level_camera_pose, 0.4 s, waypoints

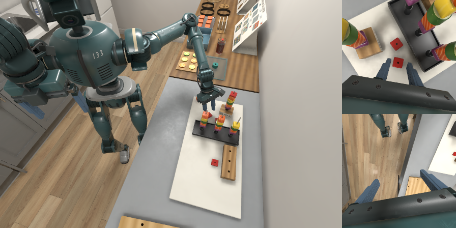R -307 367 275, 0 100 0, 98 0 18, 110. L 205 739 549, 21 93 -32, -84 0 -54, 43. Base. Camera 1659, -1 81 58, 100 1 0
R423592319500600500598500518110 L551685387521593468416500446043 B500500500

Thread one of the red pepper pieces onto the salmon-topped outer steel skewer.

L551693387521593469416500445043
